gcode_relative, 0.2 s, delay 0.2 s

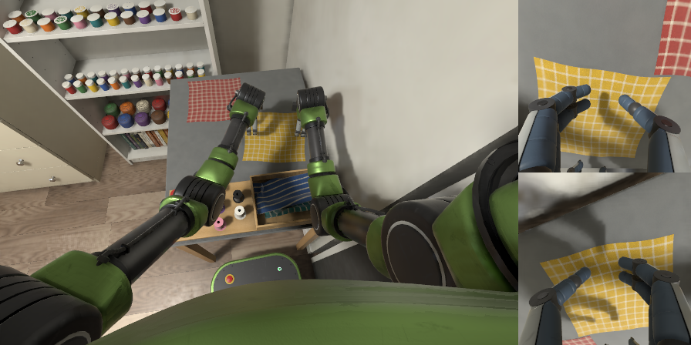R 626 -279 53, -1 0 -100, -96 29 1, 39, tips 0 -29 146, 12 28 147, -12 27 146. L 667 -90 57, 0 0 -100, 99 -14 0, 39, tips 0 29 146, 12 -28 146, -12 -27 146. Base. Camera 96 -13 808, 43 -8 -90, -18 -98 0

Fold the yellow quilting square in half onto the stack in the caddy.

T1 G91 G1 X-0.3 Y-0.6 Z-8.7 A0.0 B0.0 C0.0 S39.6
T2 G91 G1 X-0.5 Y0.3 Z-10.3 A0.0 B0.0 C0.0 S39.8
